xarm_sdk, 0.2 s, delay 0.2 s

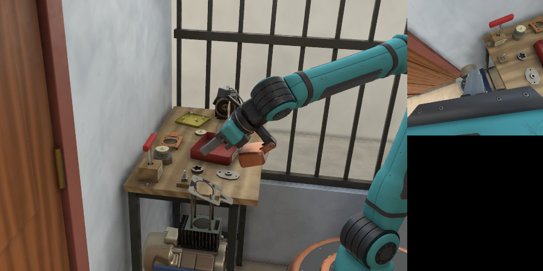R 578 116 196, 67 -21 -71, -30 -95 0, 0. Base. Camera 590 1138 712, 0 -91 -42, -100 -1 3
arm.set_servo_cartesian([577.6, 116.2, 196.5, -180.0, -44.6, -17.5])
arm.set_gripper_position(0)
base.move(0.0, 0.0, 0.0)

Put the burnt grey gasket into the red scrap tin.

arm.set_servo_cartesian([565.3, 133.4, 176.0, -180.0, -36.7, -13.9])
arm.set_gripper_position(270)
